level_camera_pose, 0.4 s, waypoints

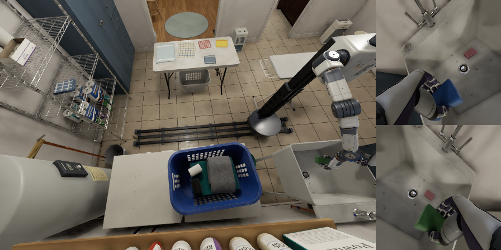R 1044 1074 137, -3 93 36, 8 36 -93, 42, tips 16 14 125, 21 71 126, 4 71 126, -12 67 122, -28 67 110. L 1302 1073 158, -3 93 36, -7 -36 93, 40, tips 16 -14 125, 21 -69 126, 4 -68 126, -13 -64 122, -28 -64 109. Base. Camera 2010, -3 92 40, 100 4 0
R761768284497593536508536407042t500500500i500500500m500500500r500500500l500500500 L825768289497593536493464593040t500500500i500500500m500500500r500500500l500500500 B500500500

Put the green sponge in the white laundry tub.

R761792284497593536508536407027t499507499i500497499m500499500r500498499 L825792290497593536493464593025t499493500i500502500m500502499r501502500
